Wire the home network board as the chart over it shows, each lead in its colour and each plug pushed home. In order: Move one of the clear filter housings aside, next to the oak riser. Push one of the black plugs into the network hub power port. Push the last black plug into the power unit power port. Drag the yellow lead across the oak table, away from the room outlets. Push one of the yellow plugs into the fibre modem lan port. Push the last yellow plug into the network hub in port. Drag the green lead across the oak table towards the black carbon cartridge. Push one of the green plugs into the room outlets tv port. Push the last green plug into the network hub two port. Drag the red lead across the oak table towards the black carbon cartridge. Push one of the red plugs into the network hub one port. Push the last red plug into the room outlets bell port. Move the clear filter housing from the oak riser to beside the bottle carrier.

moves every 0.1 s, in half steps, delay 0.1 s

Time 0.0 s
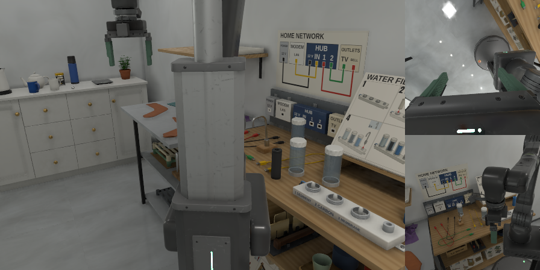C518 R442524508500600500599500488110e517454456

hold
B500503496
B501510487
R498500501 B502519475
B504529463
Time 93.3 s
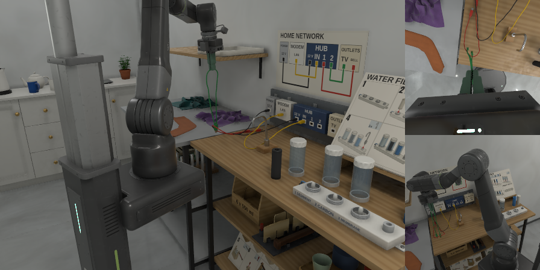C518 R508541610507599507567500426003e465459525

R498434484500510500500
R500456487500508500500
R499474492
R499486496500502500500
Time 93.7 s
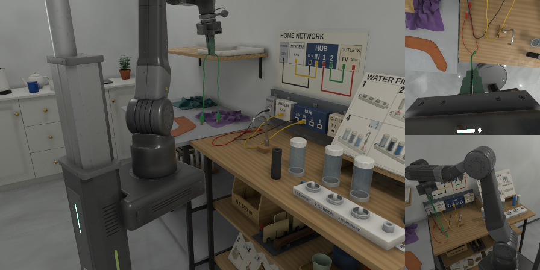C518 R507526607508599506561500421003e463457520

hold
hold
hold
hold
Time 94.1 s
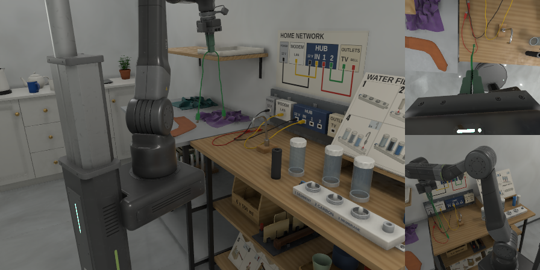C518 R507525606508599506560500420003e463457519

hold
R499500498
hold
hold
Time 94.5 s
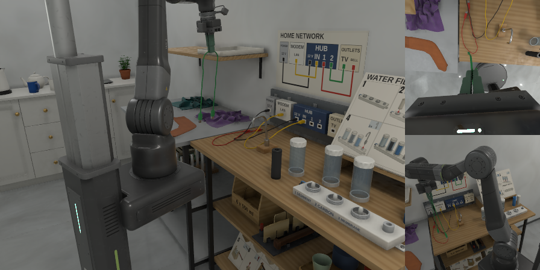C518 R507525606508599506560500420003e463457519

hold
hold
hold
hold
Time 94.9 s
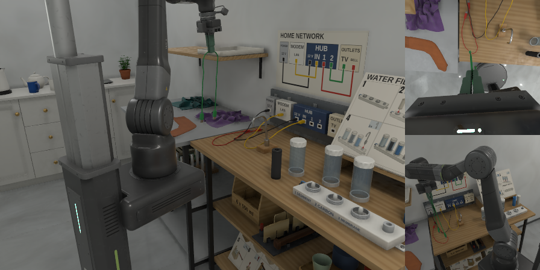C518 R507525606508599506560500420003e463457519

hold
hold
hold
hold
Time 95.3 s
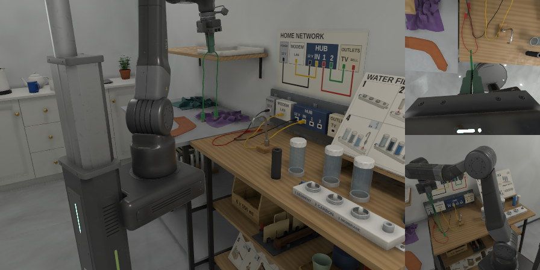C518 R507525606508599506560500420003e463457519

hold
hold
hold
hold
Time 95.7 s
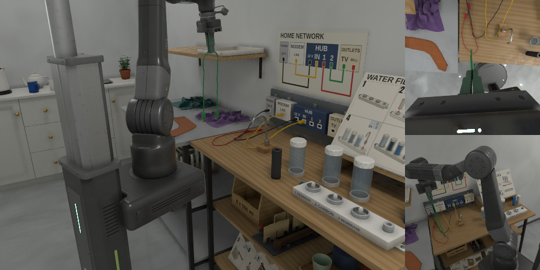C518 R507525606508599506560500420003e463457519

hold
hold
hold
hold
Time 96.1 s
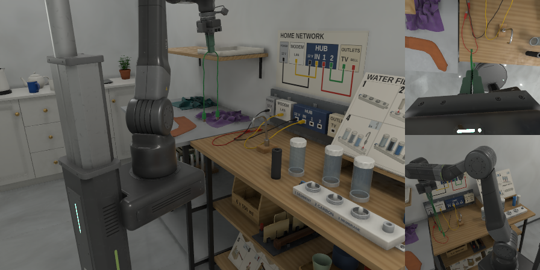C518 R507525606508599506560500420003e463457519

hold
hold
hold
hold
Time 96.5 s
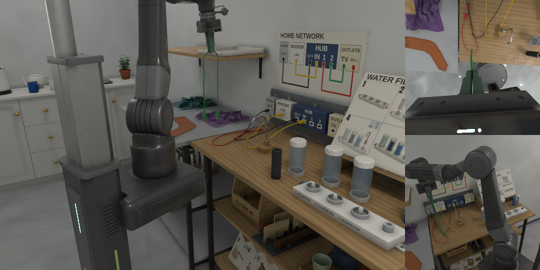C518 R507525606508599506560500420003e463457519

hold
hold
R502500493500504500500
R504498488500508500500
R507498478500514500500
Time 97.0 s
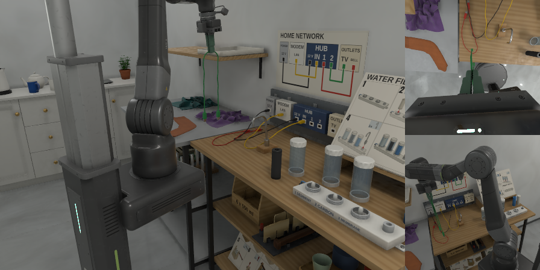C518 R507525606508599506559500419003e463457519

R510498471500520500500
R513498461500526500500
R517496453500532500500
R522496445500540500500
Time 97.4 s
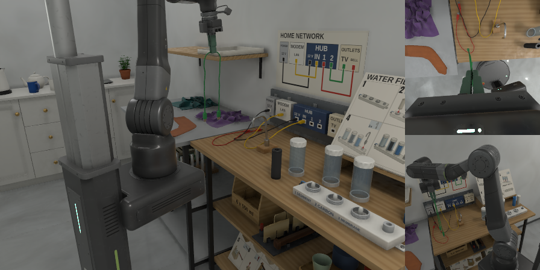C518 R509525600509599505547500411003e463456515

R526496437500546500500
R529496429500554500500
R533496423500560500500
R536498420500560500500
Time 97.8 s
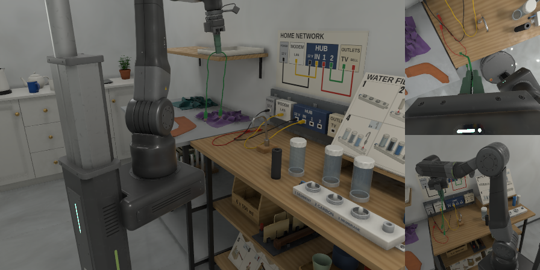C518 R515524587510600502513501401003e462455507

R538498419498560501500
R543498422498560501500
R549498426500558500500
R555498430499554498500
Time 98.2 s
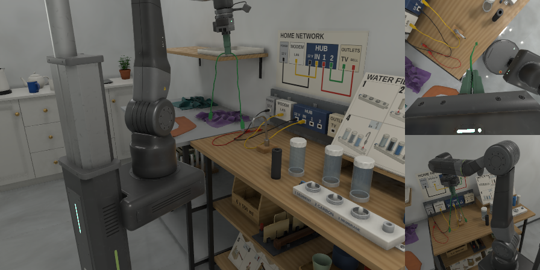C518 R524524570509600497467500406003e461454501

R561500434499552498500
R567500445500546500500
R574500457498540501500
R579500471497534499500
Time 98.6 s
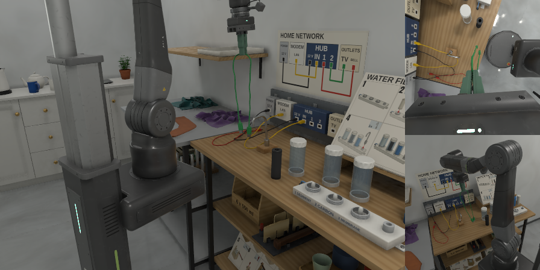C518 R537524556507600494433501426003e463454500

R583500482499530498500
R588498495499524498500
R591498504500518500500
R591500515500514500500
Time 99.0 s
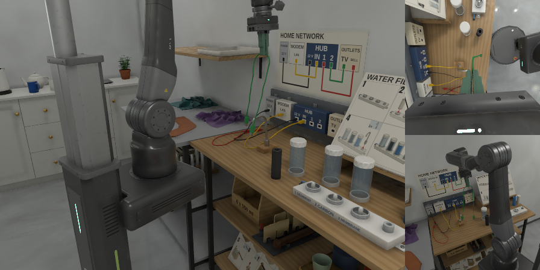C518 R556524552505600492417500444003e474456509

R590502524499510498500
R587502534499506498500
R585504539501504497500
R581508540502504499500
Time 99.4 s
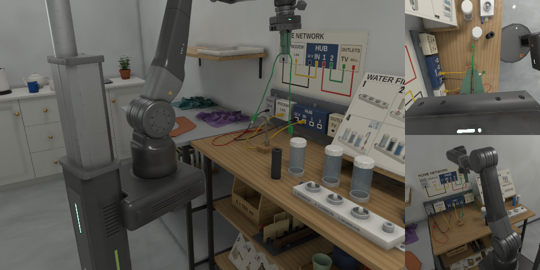C518 R576524557504600491413499451003e492463520

R573510537
R565516531499502498500
R555522526
R543528522
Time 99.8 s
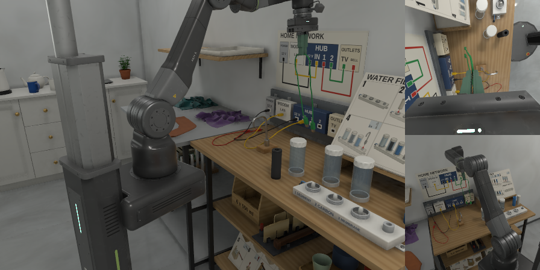C518 R593527565504600491412500453003e508474530

R534536517
R523544511
R513548506
R500554500
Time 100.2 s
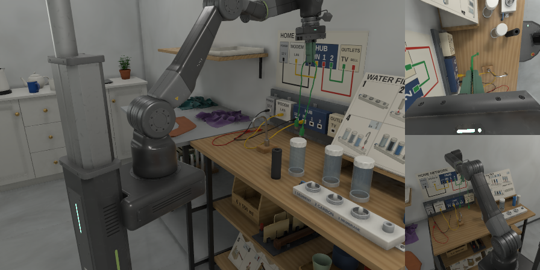C518 R602536570505599491412500453003e515482535

R490560495
R479562489
R471560485
R461558481
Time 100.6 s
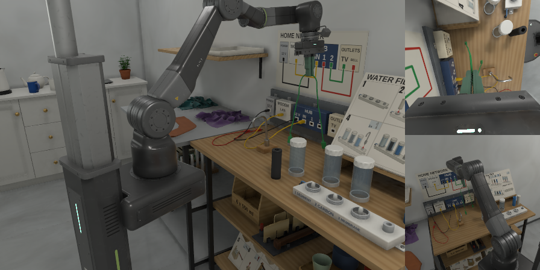C518 R601549569505599491412500453003e514480534

R456558478
R450556476
R447554473
R441552469
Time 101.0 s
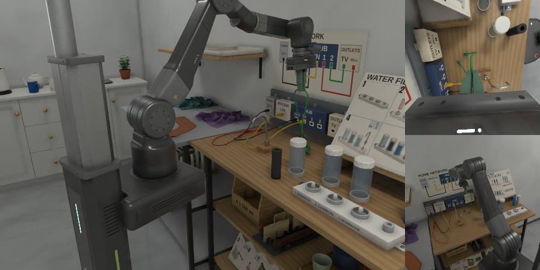C518 R592562564505599491412500453003e509475531

R439550467503500501500
R438548466
R436550466
R437552468
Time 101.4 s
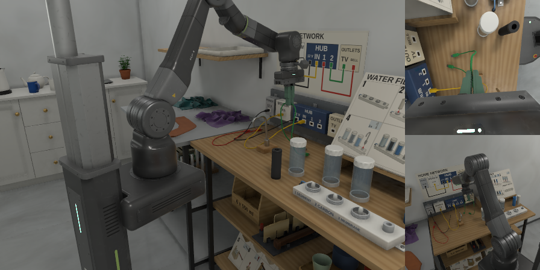C518 R579574557505600492412501453003e503470527

R439552467
R439554467501500502500
R441556469
R446558471503500501500
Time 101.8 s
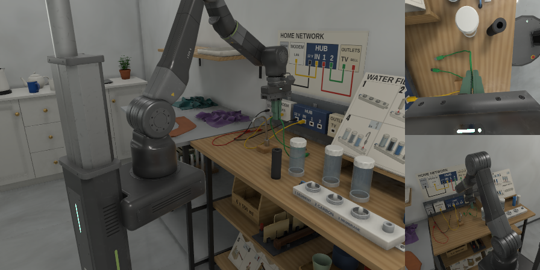C518 R565586550504600493412500453003e499468525

R450558474
R452556475
R455556476503500501500
R460558479
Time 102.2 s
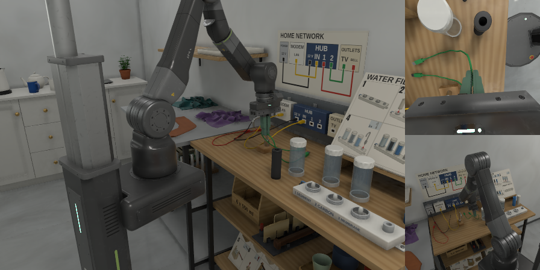C518 R554599544504600494412500453003e499468526

R465556481
R468554482
R471552485
R476548488503500501500
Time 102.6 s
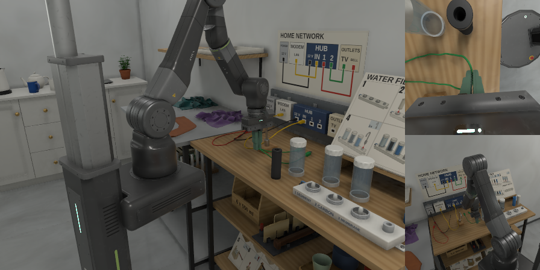C518 R547612540503600495412500453003e504472530

R481542490
R483536489
R486530492
R487524494
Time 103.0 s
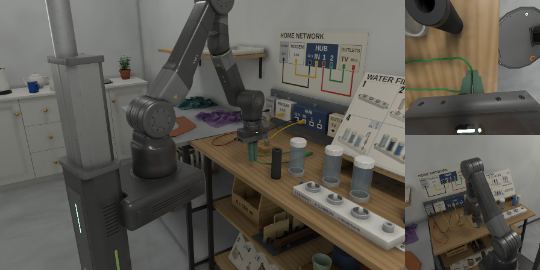C518 R542622537503600496412500453003e509477535

R490520495
R492512496
R495506498
R497502497
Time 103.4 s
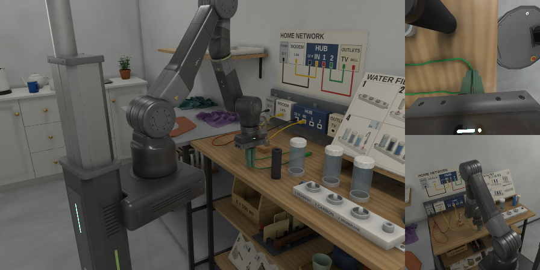C518 R540627537503600496412500453003e511480537

hold
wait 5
R498498501
hold
hold
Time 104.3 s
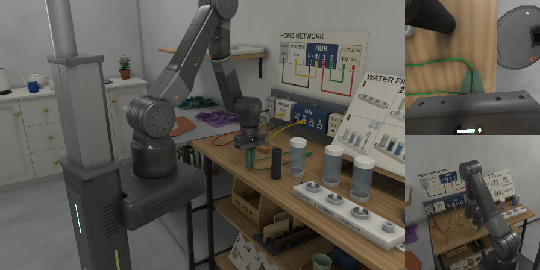C518 R540627536503600496412500453003e512480538

R497500499
R497500499500500500525
hold
hold
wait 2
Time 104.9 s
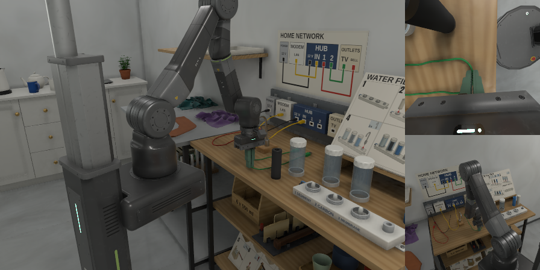C518 R540627536503600496412500453009e512480538

hold
R497496499
R497490499
R497480499500498500500
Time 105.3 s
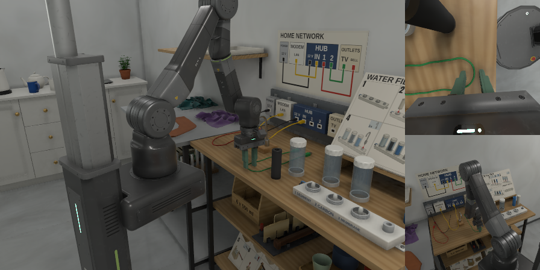C518 R540627536503600496412500453028e512480538

R502464499500492500500
R510448503497486499503
R521432509495476498500
R531422514494464496505
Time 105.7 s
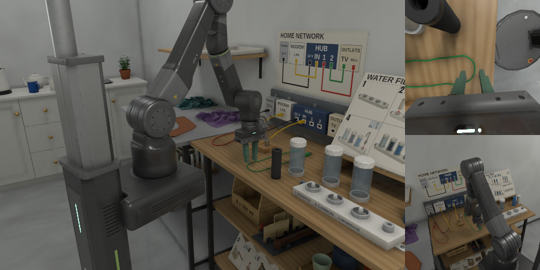C518 R541620537503600495415500448028e506475534

R546422519493454494500
R557430526493448492500
R566446529493444492500
R573462530494442489500
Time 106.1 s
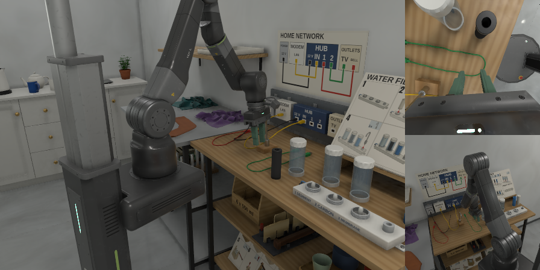C518 R551603541510599492436500423033e498468527

R578480533496442489500
R582492536496440489500
R584498537498438488500
R584498537500438487500
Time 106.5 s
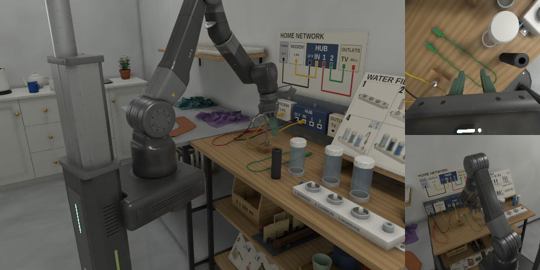C518 R568598549520598495477500403033e502470528

R584498537501438487500
R582500538501440487500
R578506537501442487500
R571514535504448488500
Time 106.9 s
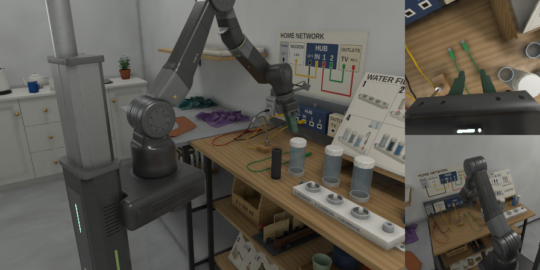C518 R587598557529596507523500403033e510476531

R558530530505458492500
R544546522502470495500
R529556515500482496500
R516554509501492497500
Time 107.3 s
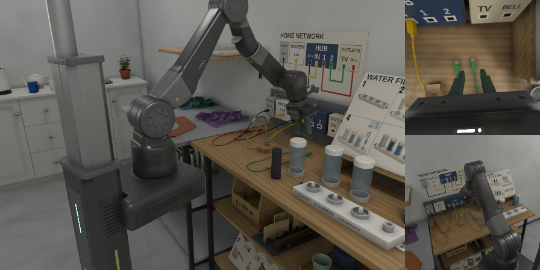C518 R601605564530593519553500415033e521485533

R506542504
R503526501
R500512500
hold
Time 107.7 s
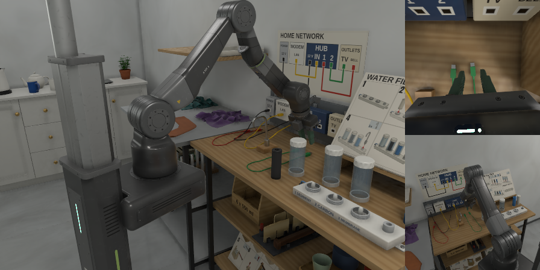C518 R603615566530593520556500417033e526491536

hold
R497506499
R497520499
R498536501
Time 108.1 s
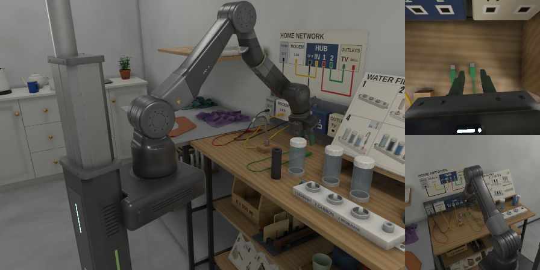C518 R604616566530593520556500417033e527492536

R498546501502498499500
R498544501
R497534499
R497520499
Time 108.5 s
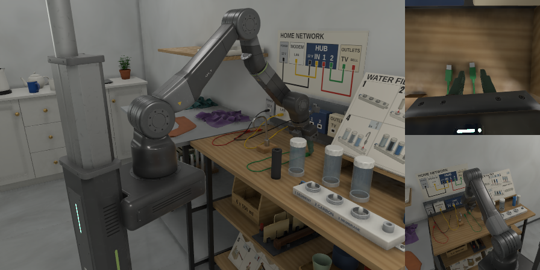C518 R604625566530593521557500418033e531498538

R497510499
R497504499
hold
hold
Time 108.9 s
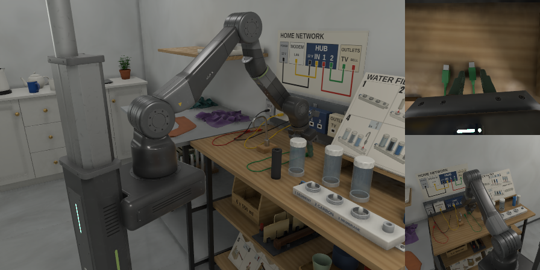C518 R604629566530593521557500418033e532500539

R500498500500500500467
hold
R497498499
hold
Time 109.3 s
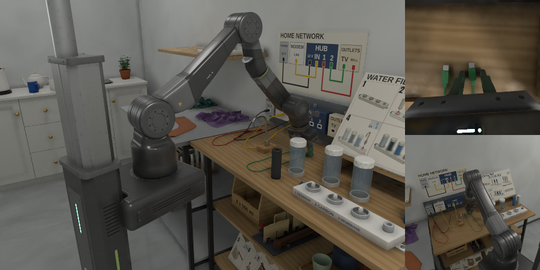C518 R604629566530593521557500418033e532500539

hold
hold
hold
R498490501
R498478501
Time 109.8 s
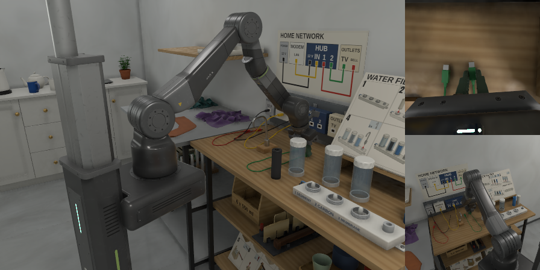C518 R604629566530593521557500418014e532500539

R497462499
R497450499
R499456498
R500468500
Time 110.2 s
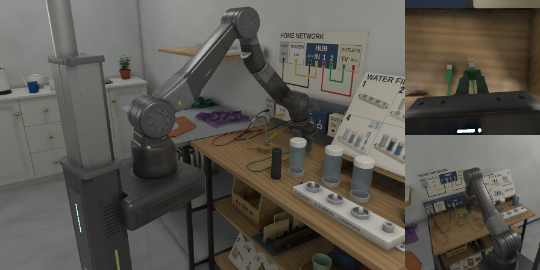C518 R603622566530593521557501418014e529495537

R498484501
hold
R497498499
hold
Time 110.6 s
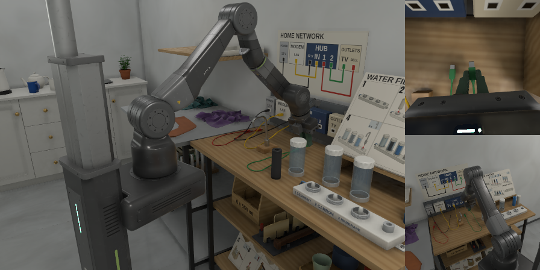C518 R603618566530593521557500418014e527493536

R500496500
R506492504499502498500
R512484510499504498500
R522474518500506500500
R534464522500508500500
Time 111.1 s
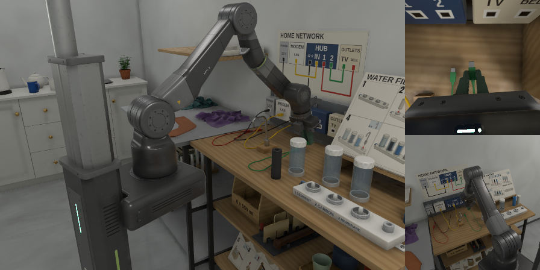C518 R606615567531593520555500416014e527493537

R544460515499508498500
R548462503501510497500
R543470490502508499500
R533480481500504500500
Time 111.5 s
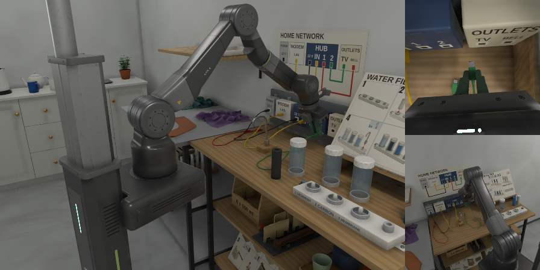C518 R616607570533593519549500413014e528494537

R521490482499502498500
R510494488499502498500
R504496494
hold
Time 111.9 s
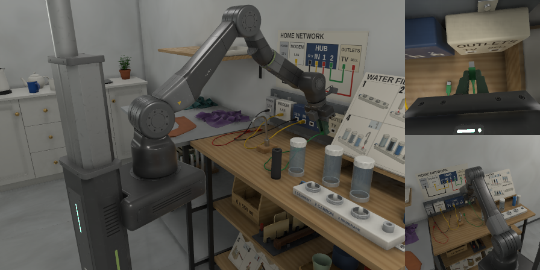C518 R620605566534592518547499412014e530495535

hold
hold
hold
hold
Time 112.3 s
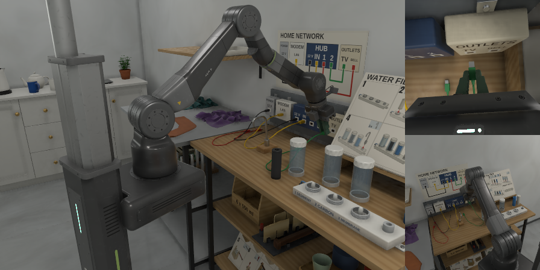C518 R620606566534592518547499412014e530495535

hold
hold
hold
hold
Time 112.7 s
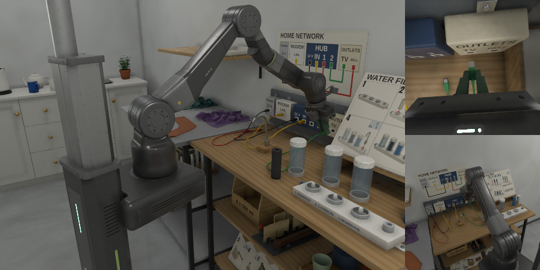C518 R620606566534592518547499412014e530495535

hold
hold
hold
R500498500
R507498506501500502500
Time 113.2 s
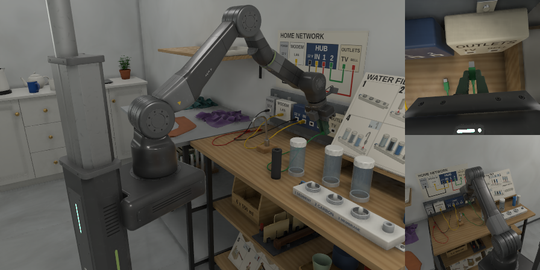C518 R620606566534592518547499412014e530495535

R512498510
R516498509
R519496510
R519498510
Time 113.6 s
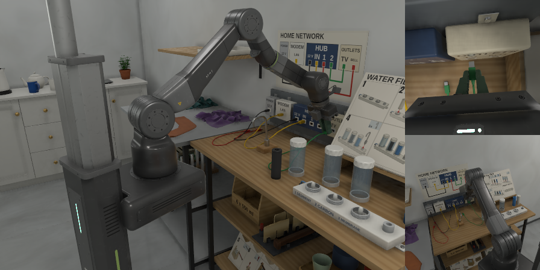C518 R624606568533593518547500412014e532497535

R517500511
R519500510
R519500512501500497500
R517500511
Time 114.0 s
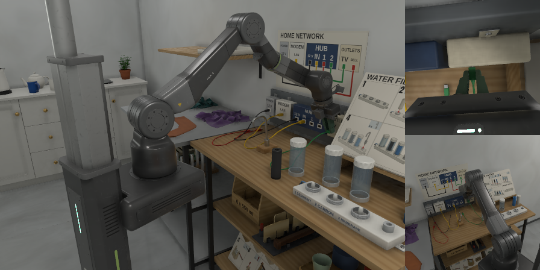C518 R627605570532593518548500412014e534500537

R516500509504500494500
hold
R516500509502500495500
hold
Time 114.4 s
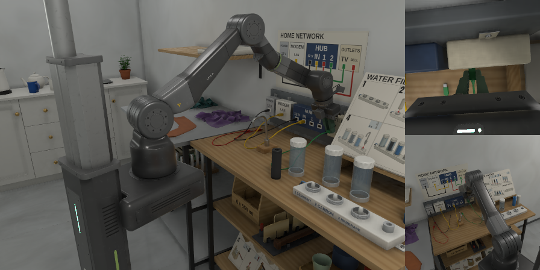C518 R628605570532593518547500412014e534501537

hold
hold
hold
R506500504
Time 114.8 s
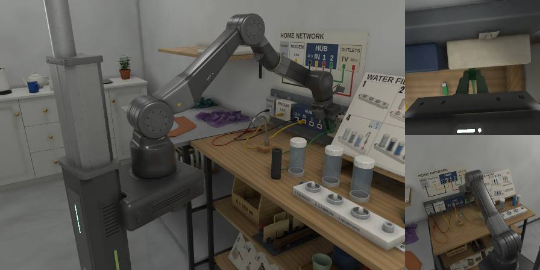C518 R628605570532593518547500412014e534501537

R497500499
R495500498
hold
hold
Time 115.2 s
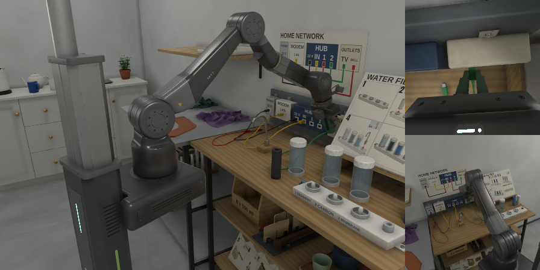C518 R627605570534592519547500412014e534500536

R496500500500500500514
hold
hold
hold
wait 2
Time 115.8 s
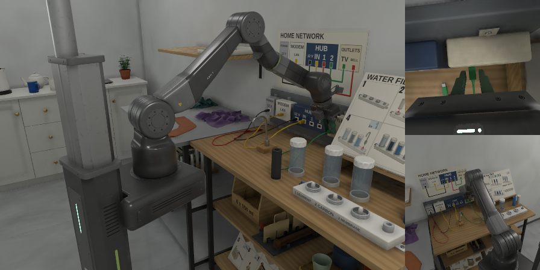C518 R627606570534592519547500412028e533500536

R497492499
R496486500
R487480500
R475474503
